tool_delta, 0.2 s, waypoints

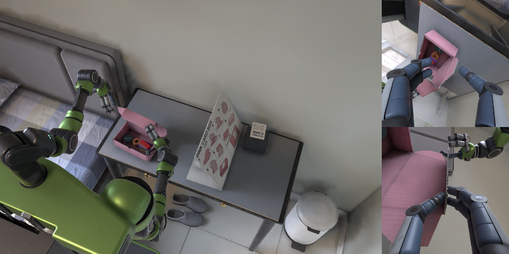R -193 1438 938, -52 -8 85, -23 -95 -22, 0, tips 0 -6 145, 12 10 147, -12 6 145. L -398 1438 1068, 32 89 -33, 5 34 94, 50, tips 0 34 145, 12 -33 147, -12 -33 147. Base. Camera 1633, 1 84 55, 100 -1 0

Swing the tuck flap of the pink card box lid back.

R499485502501491469500t500524486i500474486m500483491 L501501501501500500501t500500500i500500500m500500500 B499501500
